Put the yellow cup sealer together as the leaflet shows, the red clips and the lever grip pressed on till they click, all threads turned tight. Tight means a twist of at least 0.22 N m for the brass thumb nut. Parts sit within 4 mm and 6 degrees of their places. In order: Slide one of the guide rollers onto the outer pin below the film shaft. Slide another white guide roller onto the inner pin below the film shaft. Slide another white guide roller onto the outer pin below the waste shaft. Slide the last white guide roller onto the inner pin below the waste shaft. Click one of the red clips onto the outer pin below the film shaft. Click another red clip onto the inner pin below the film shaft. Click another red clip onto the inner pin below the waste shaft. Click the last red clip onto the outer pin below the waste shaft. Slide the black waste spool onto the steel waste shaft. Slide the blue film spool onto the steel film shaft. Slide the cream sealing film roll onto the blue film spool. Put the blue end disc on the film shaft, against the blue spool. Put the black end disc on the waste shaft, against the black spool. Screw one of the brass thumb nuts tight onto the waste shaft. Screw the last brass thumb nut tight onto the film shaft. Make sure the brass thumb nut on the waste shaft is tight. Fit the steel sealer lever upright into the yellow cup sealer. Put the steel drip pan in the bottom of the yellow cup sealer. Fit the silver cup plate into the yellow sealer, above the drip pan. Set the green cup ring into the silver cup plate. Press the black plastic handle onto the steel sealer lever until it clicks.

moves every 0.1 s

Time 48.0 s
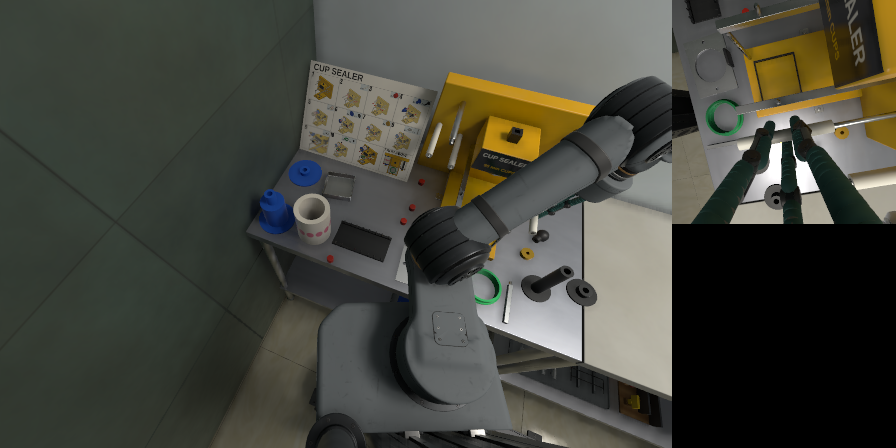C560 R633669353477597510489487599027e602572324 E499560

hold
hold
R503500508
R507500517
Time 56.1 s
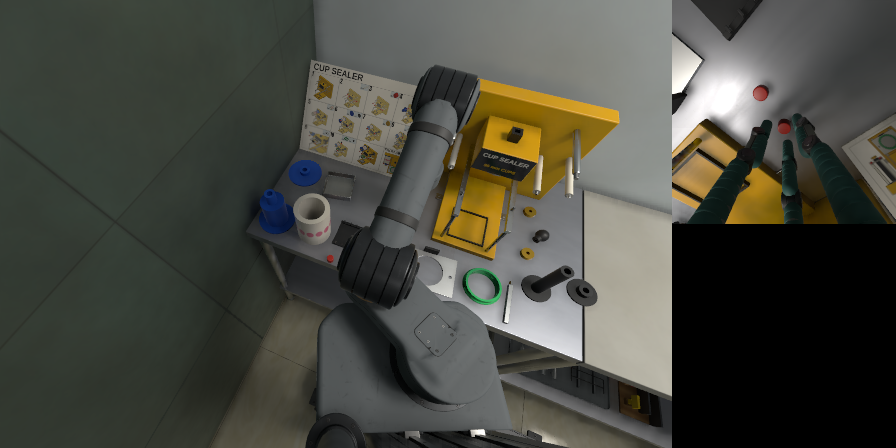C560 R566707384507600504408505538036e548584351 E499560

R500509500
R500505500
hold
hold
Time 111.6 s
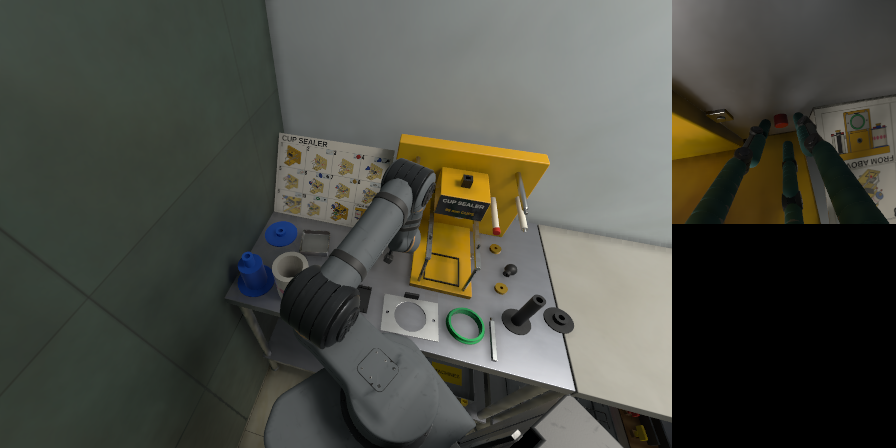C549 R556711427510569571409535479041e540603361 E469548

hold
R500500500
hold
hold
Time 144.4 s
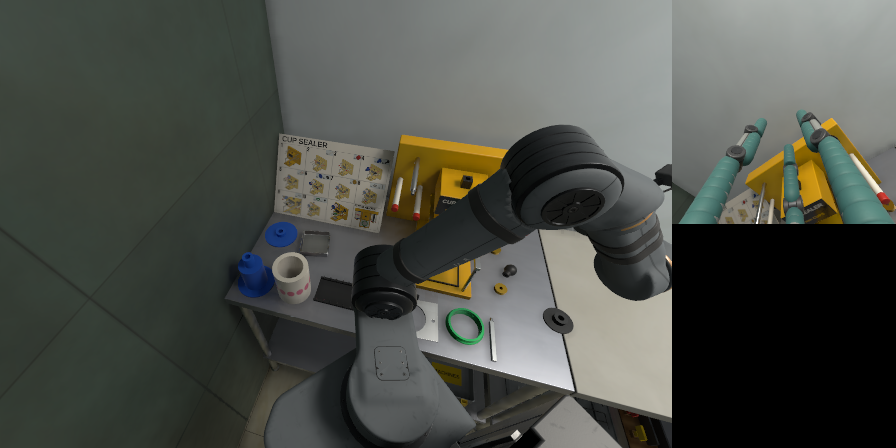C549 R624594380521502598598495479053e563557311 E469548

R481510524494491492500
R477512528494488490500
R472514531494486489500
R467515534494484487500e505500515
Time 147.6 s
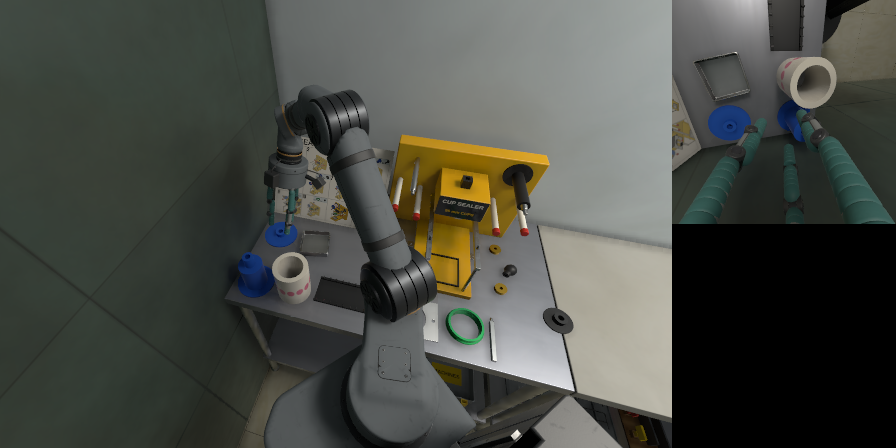C549 R463665391484596479550489414053e503570361 E469548

R472506484511463499500e476503485
R473505484510466499500e478503484
R474504485508469499500e480504485
R476503486507471500500e483503486
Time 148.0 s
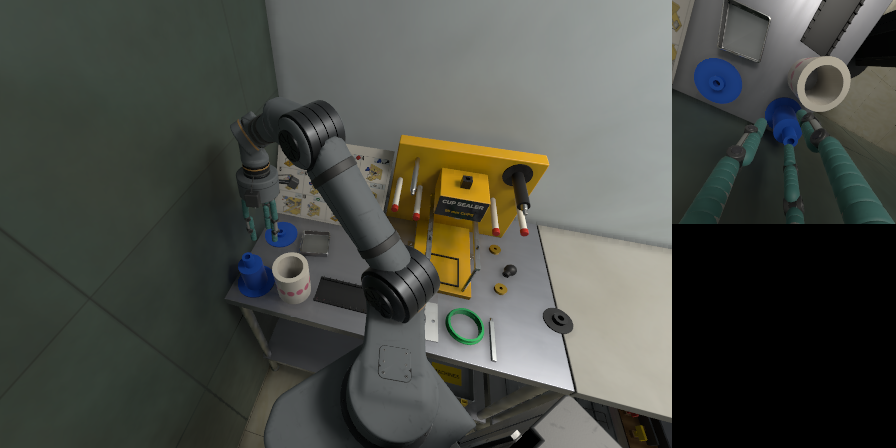C549 R451668384495599488587498451053e493571355 E469548

R479502487506475500500e487501486
R481501487506478500500e488502487
R483501488505480500500e490501488
R486501490504484500500e491502491
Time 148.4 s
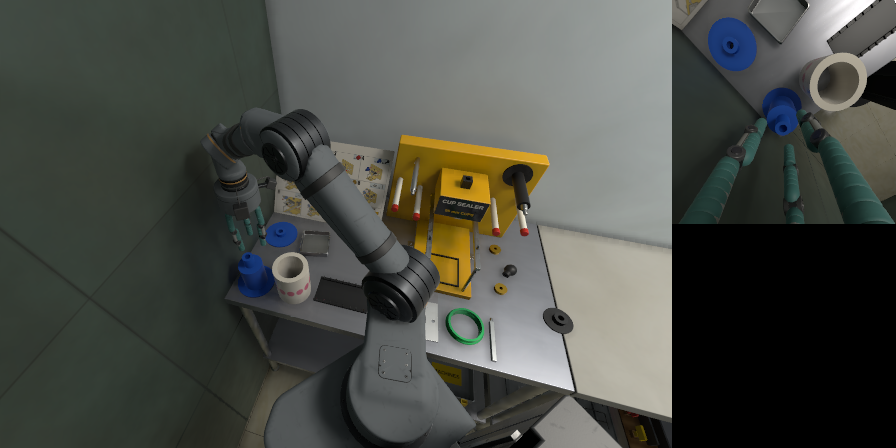C549 R443668379498600496599501484053e487572349 E469548

R488501492503487500500e494502492
R492500494502491500500e495502495
R495500496501494500500
R498500498501497500500
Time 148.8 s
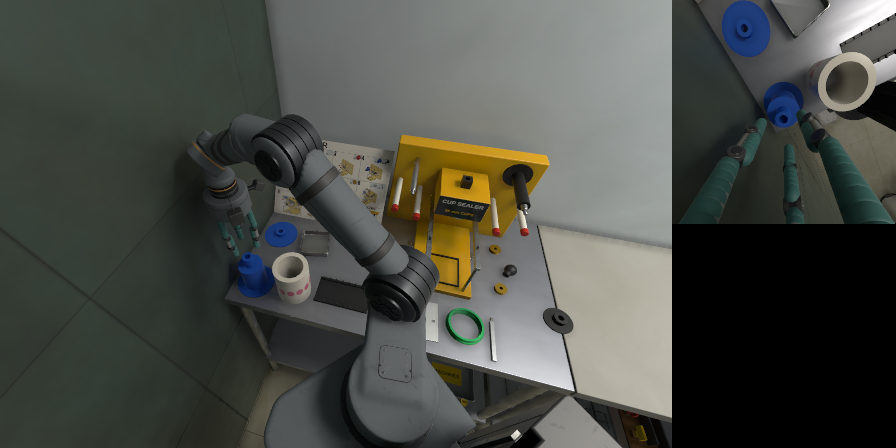C549 R439668376499600500600501499053e485572347 E469548

R499500499
hold
hold
R500509500
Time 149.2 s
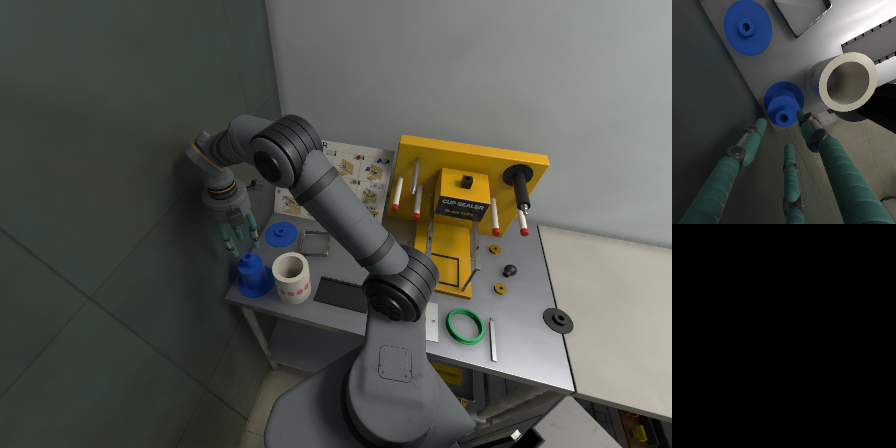C549 R439668376499600500600501500053e485572346 E469548

R500517500
R500516500
R500510500
hold
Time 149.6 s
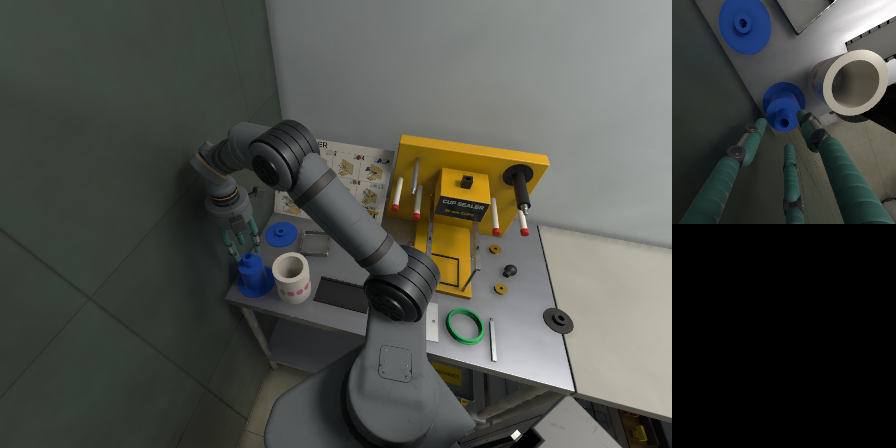C549 R439674376499600500600501500053e484575347 E469548

R500501500
R500500500
hold
R500501500
R499509499
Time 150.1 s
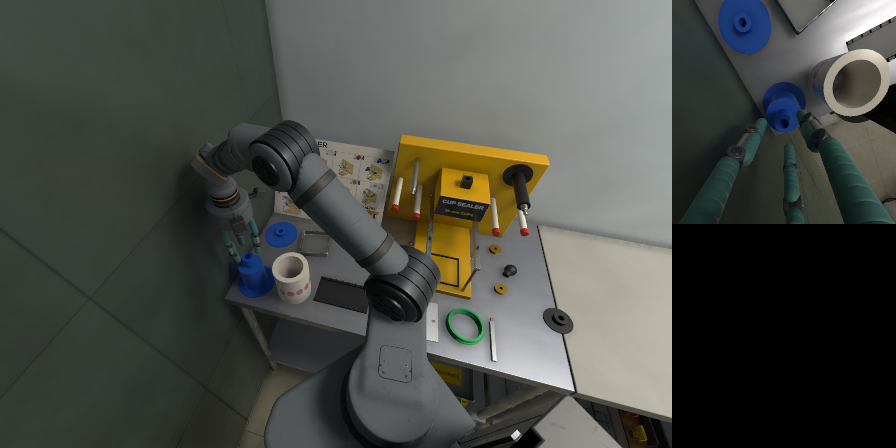C549 R438675376499600500600501500053e484575347 E469548

R498517499
R498521499
R499520500
R500518500
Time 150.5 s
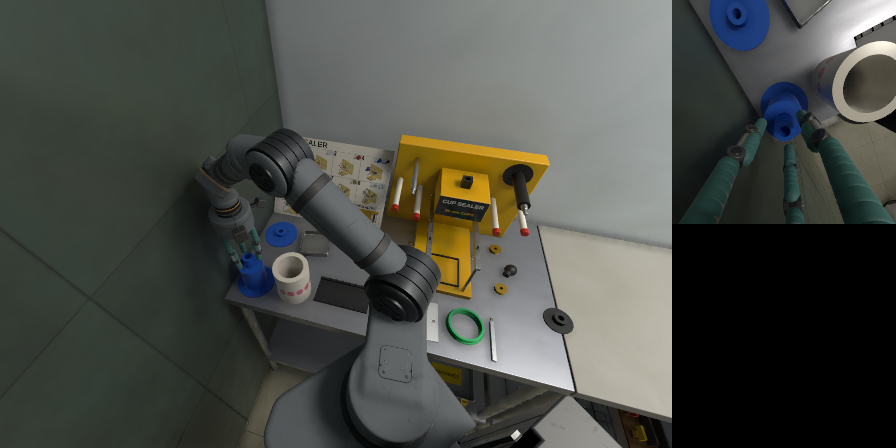C549 R438684375499600500600501500053e481579348 E469548

R500516500
R500512500
R500509500
hold
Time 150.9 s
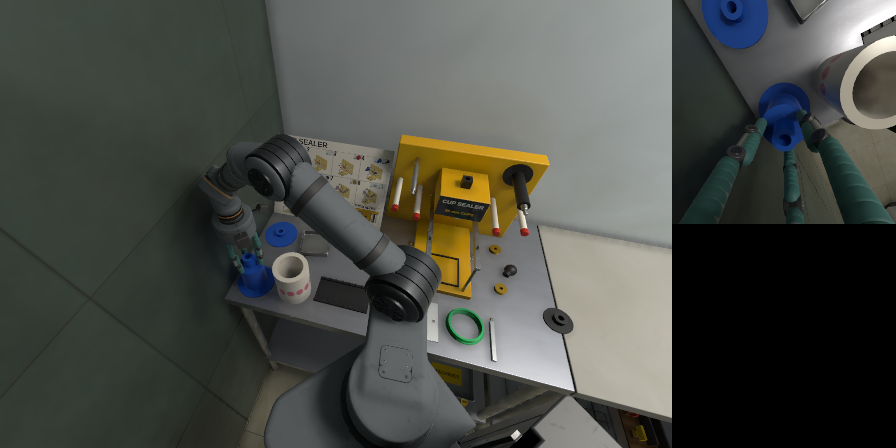C549 R438689375499600500600501500053e480583349 E469548

hold
hold
R500500500500500500460
R500500500500500499460
R500500500500500499460
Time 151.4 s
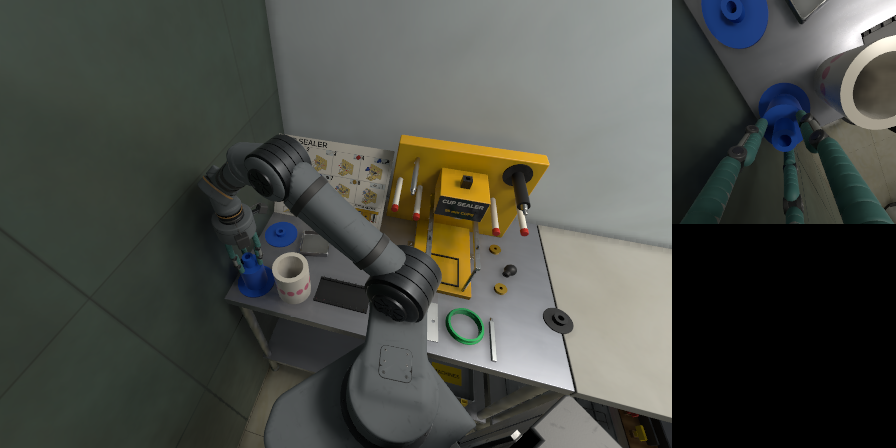C549 R438689375500600500600500500047e480583349 E469548

R500500500500500500460
R500500500500500500461
hold
hold
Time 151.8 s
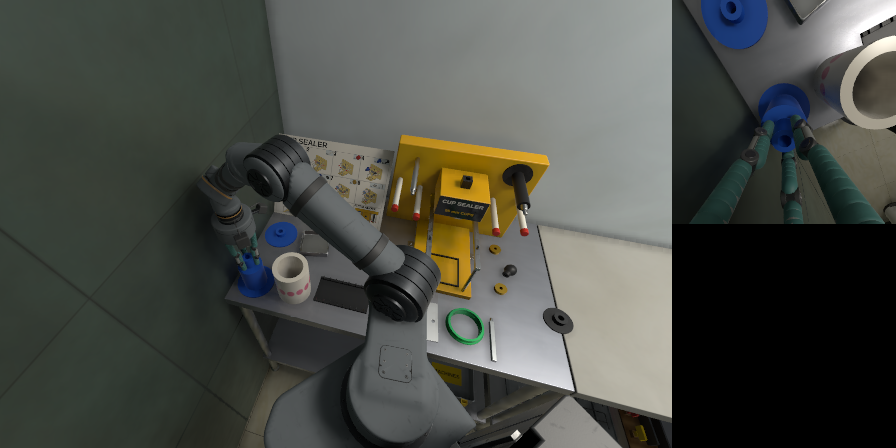C549 R438689375500600500600500500030e479583349 E469548

hold
hold
hold
R500487500
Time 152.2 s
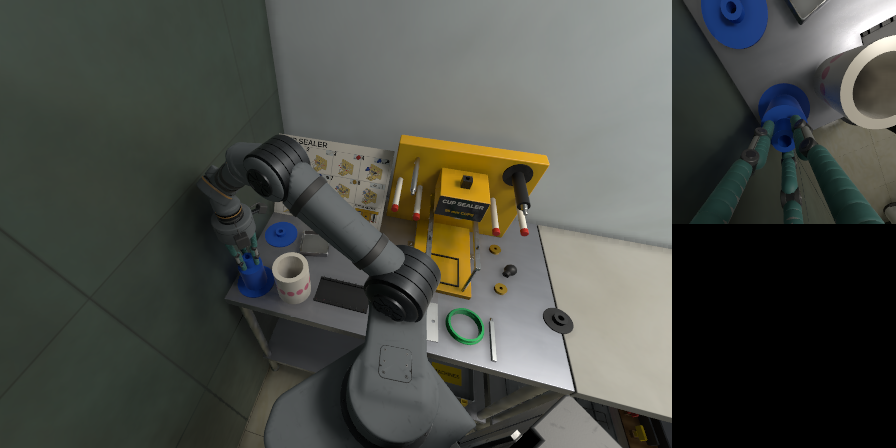C549 R438689375500600500600500500030e479583349 E469548

R500473499
R498462493
R496459485
R493461475500500500500e507480481
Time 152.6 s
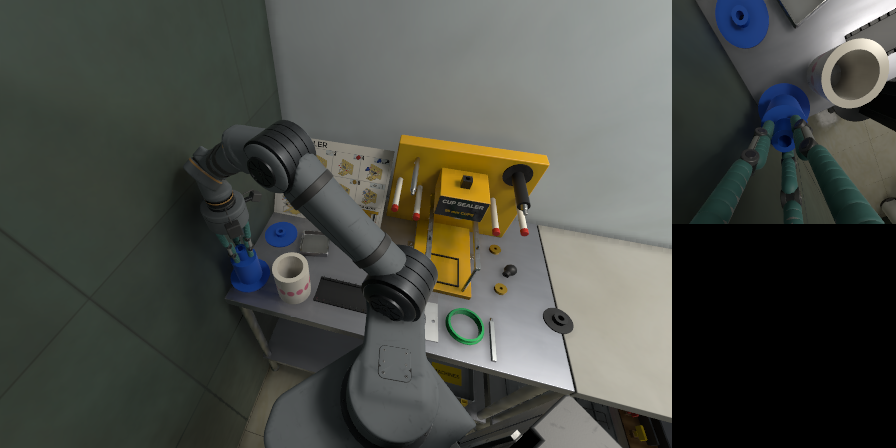C549 R437672371500600500600500500030e482574345 E469548

R491464468
R491466466
R491467466
R490467466
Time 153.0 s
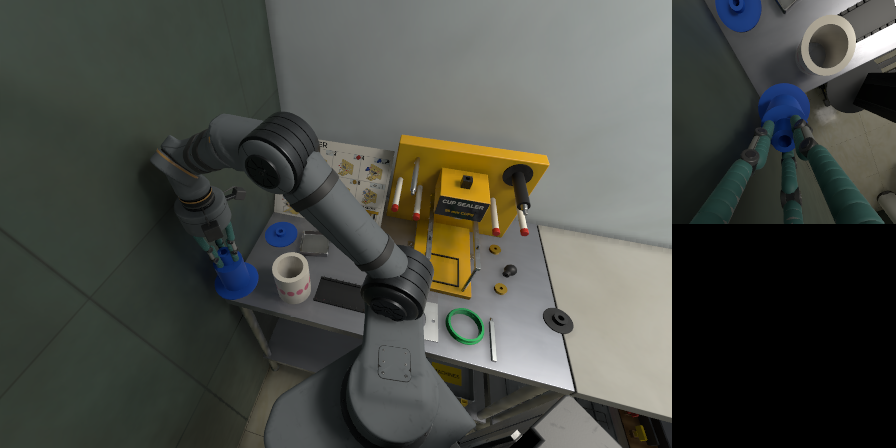C549 R433658356499600500600501500030e485566336 E469548

R490468466
R491468467
R492470469
R493476475
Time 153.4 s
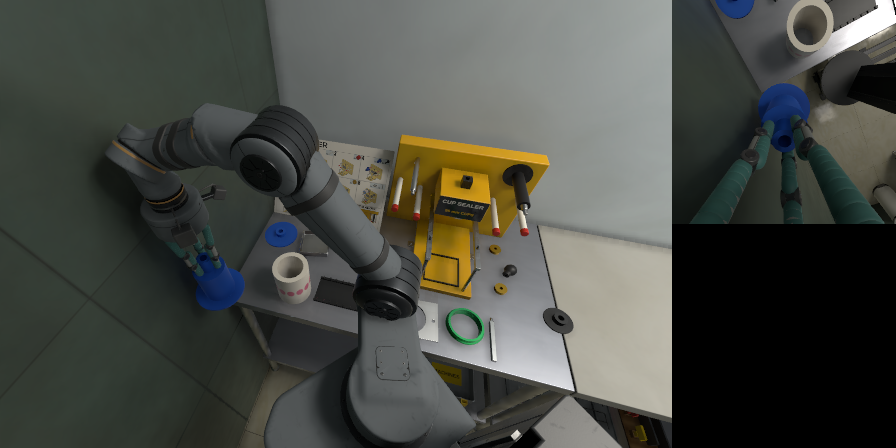C549 R429644342499600500600501500030e485560328 E469548

R495484483
R497492492
hold
hold
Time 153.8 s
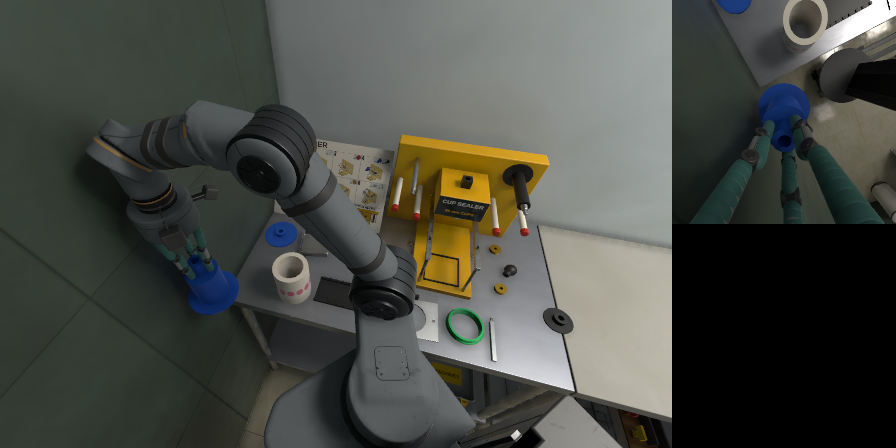C549 R428641339500600500600500500030e485558325 E469548

hold
B499500499
B495496495
B488488487
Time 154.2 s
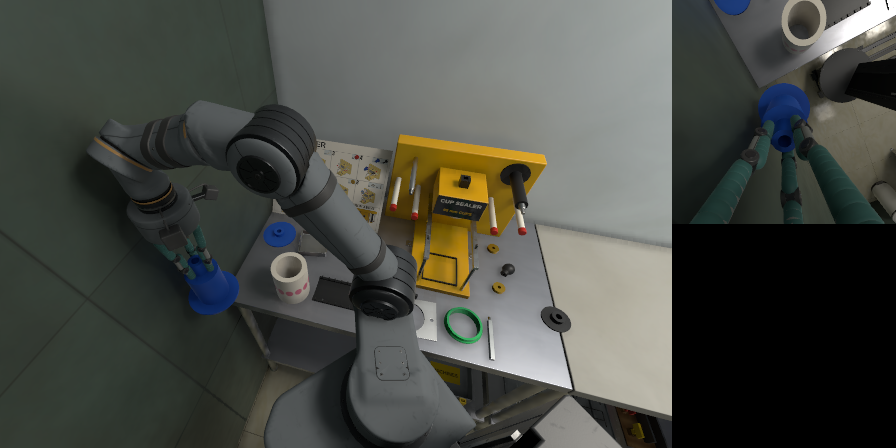C549 R429642339500600500600500500030e485558326 E469548

B480480478
B472472469
B466465462
B462458456
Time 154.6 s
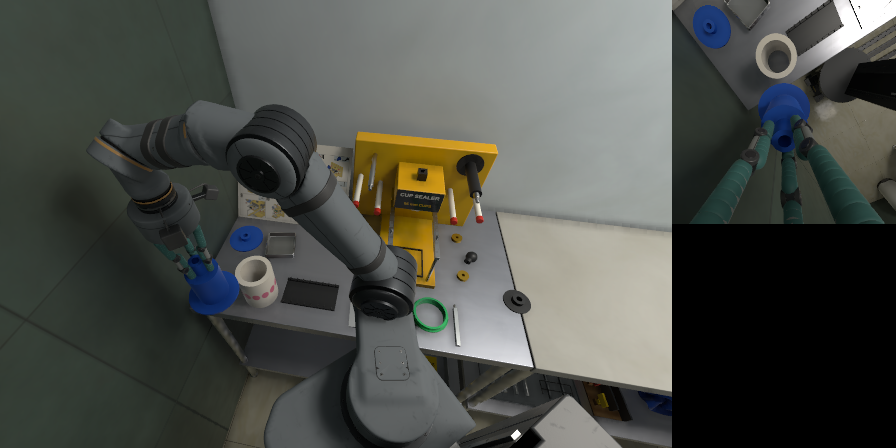C549 R428641339500600500600500500030e481558325 E469548

B460453452
B459450449
B462448449
B465447450
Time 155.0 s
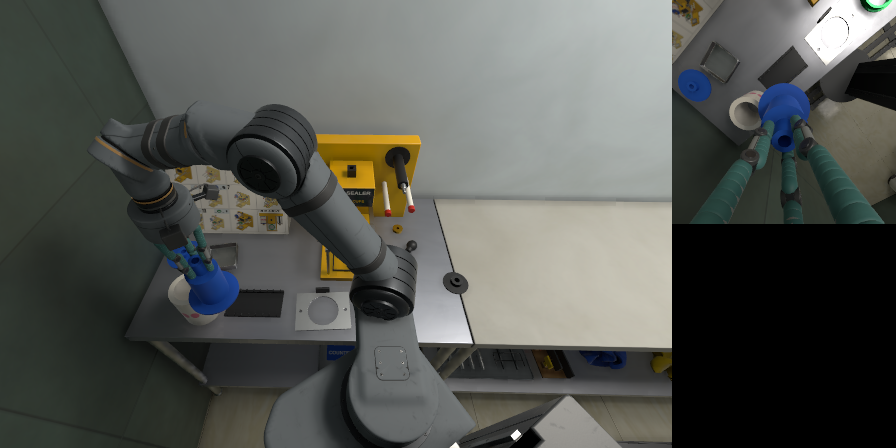C549 R428641339499600500600501500030e480558325 E469548

B469450454
B474455459
B480462465
B486471473
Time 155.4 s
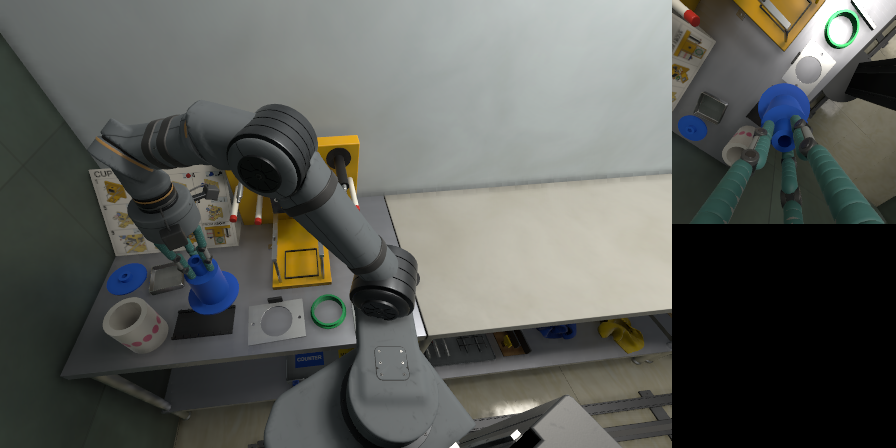C549 R428641339499600500600501500030e482558325 E469548

B491480482
B496490492
hold
hold
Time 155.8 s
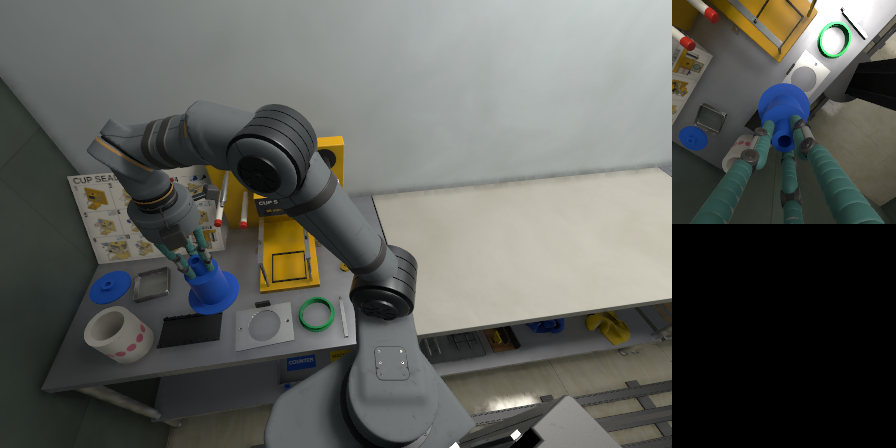C549 R428641339499600500600501500030e485558326 E469548

hold
R501499500
hold
hold
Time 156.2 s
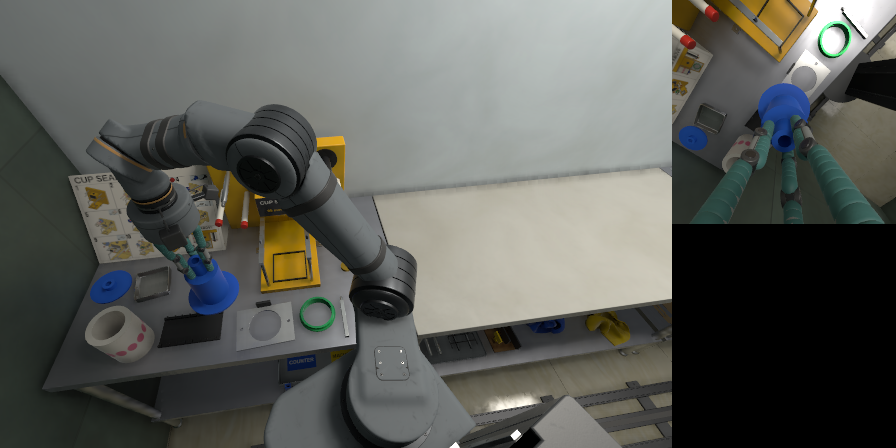C549 R428641339500600500600500500030e484558325 E469548

hold
hold
hold
R500500500
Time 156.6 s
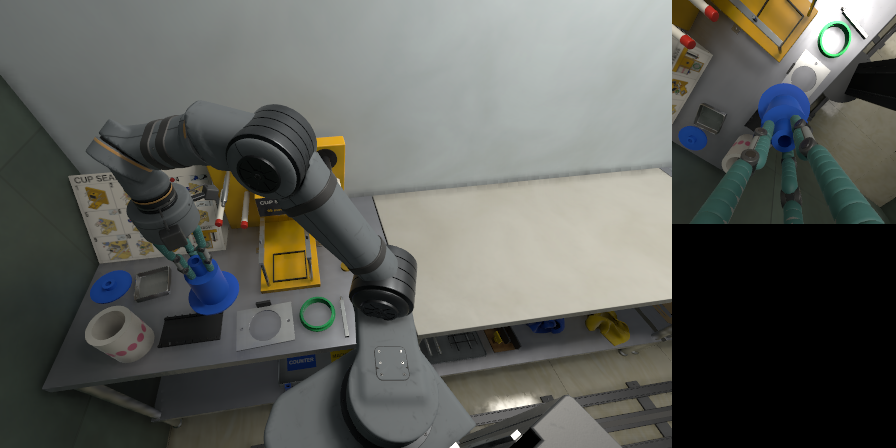C549 R428641339500600500600500500030e485558325 E469548

R500506500e500506500
R500515500e500515500
R500521500e500521500
R500523500e500522500
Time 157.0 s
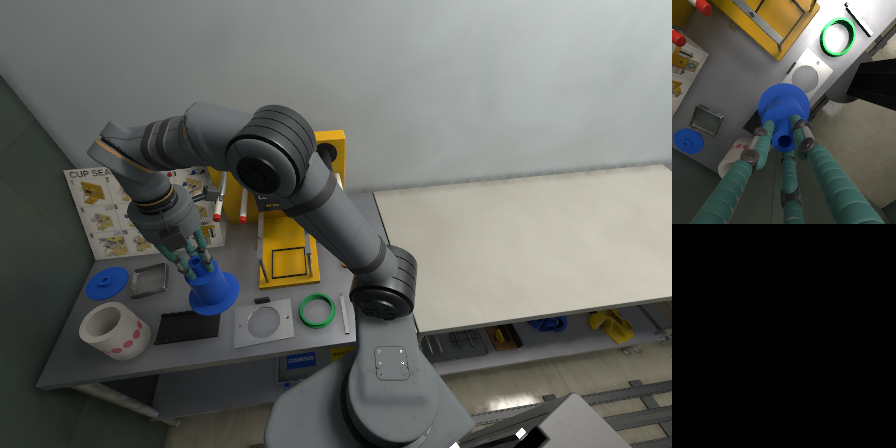C549 R428642339500600500600500500030e485557326 E469548

R500521500e500521500
R501515500e501518500
R500506500e500511500
hold
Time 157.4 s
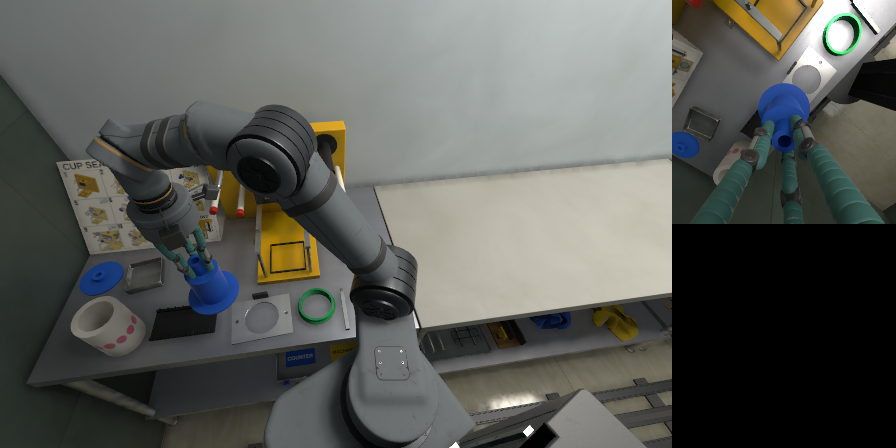C549 R428641339500600500600500500030e485558326 E469548

hold
hold
hold
R501495502505499499500
R502490503510497498500
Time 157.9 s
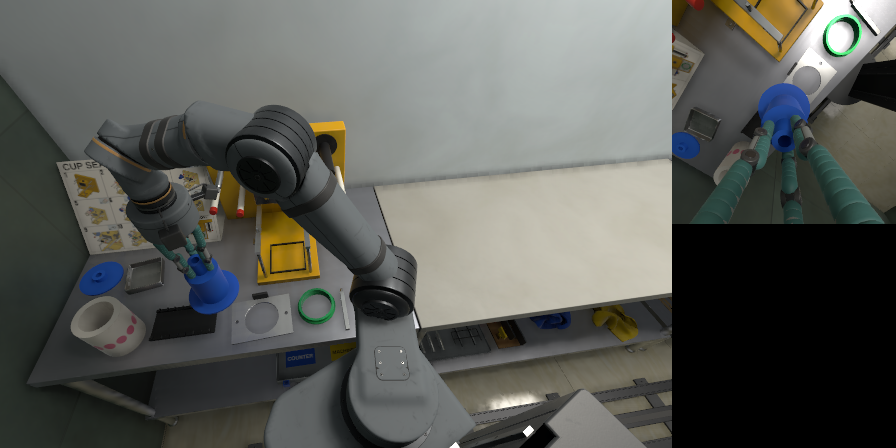C549 R428641339500600503600500501030e485558325 E469548

R502488503514495497500
R502488505516494497500
R502489506517494497500
R502489506517495497500
